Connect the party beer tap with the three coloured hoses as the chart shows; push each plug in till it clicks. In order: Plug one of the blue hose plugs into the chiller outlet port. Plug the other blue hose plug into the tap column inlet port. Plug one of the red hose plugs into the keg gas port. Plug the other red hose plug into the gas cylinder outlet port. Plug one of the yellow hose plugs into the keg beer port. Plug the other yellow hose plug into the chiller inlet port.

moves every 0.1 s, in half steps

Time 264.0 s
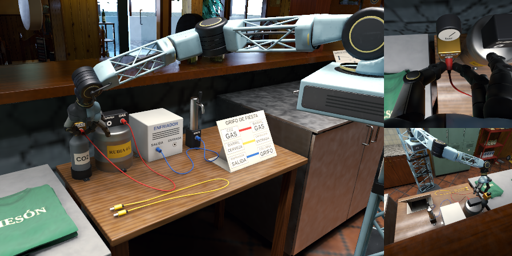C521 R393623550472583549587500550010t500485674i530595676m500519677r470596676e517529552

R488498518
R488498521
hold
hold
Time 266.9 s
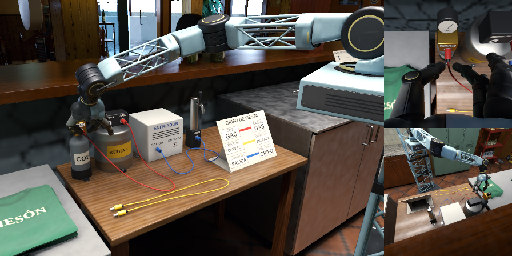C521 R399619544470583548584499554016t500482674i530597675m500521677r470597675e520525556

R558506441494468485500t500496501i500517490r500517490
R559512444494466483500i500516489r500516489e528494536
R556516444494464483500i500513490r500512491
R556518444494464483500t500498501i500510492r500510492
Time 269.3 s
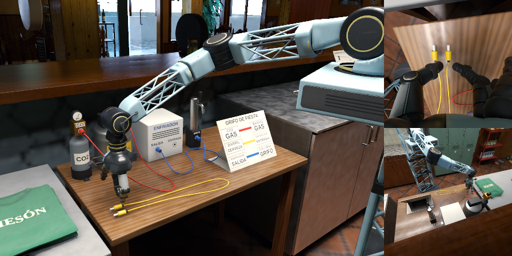C521 R438664506502600497453503588020t500477676i530624657m500521677r470622659e526543560

hold
hold
hold
R497516498500498500500e499518493
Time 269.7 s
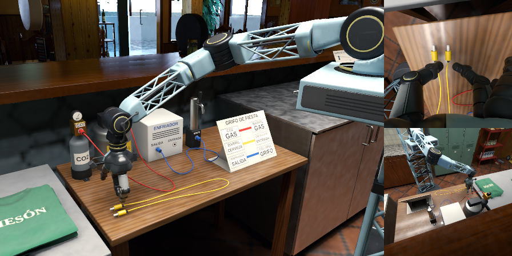C521 R438664506501600497453503588020t500477676i530624657m500521677r470622659e526543561

R493534496500494500500
R494542494500494500500
R495538497500494500500
R498530499
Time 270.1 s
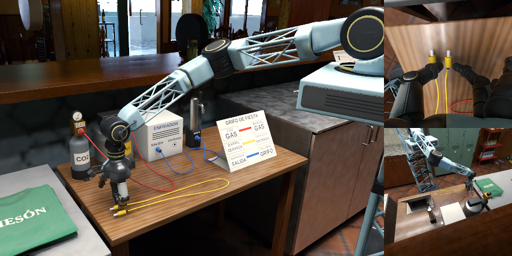C521 R437672505502600497449503586020t500477676i530624657m500521677r470622659e525548557

R500520500
R502510501
hold
Rm500501501
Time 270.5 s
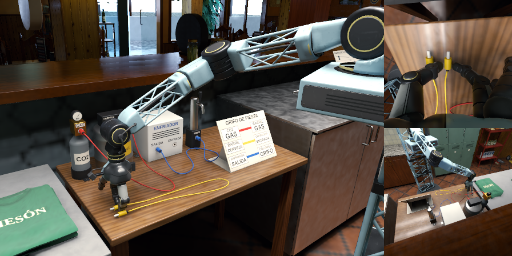C521 R437674505501600497449503586020t500477676i530624657m500520677r470622659e525550556

R500502500
Rt500502500m500500501r500503497
Rt500505500m500497501
Rm500496501
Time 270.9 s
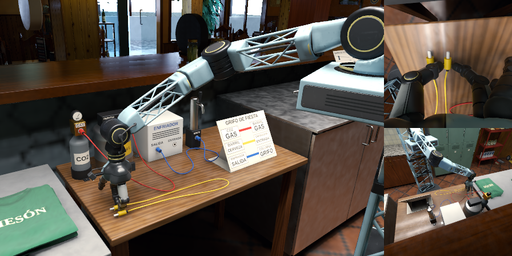C521 R436674505501600498449503586016t500479676i530624657m500519678r470622660e525550556

Rt500505500m500496500r500503497
Rt500502499i500500501m500497499
Rt500504498i500496503m500493497r500501499
Rt500506497i500493506m500489495r500497503
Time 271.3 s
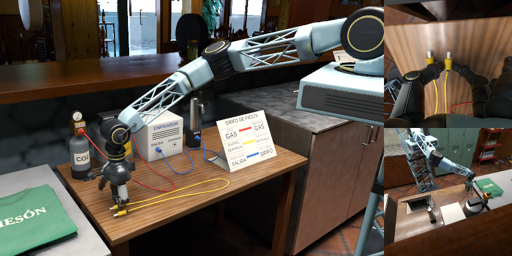C521 R436674505501600498449503586013t500481676i530622659m500517678r470620661e525550556

Ri500493506m500489496r500493506
Rt500507498i500492506r500492506
Ri500492506r500492506
Ri500492505r500494504
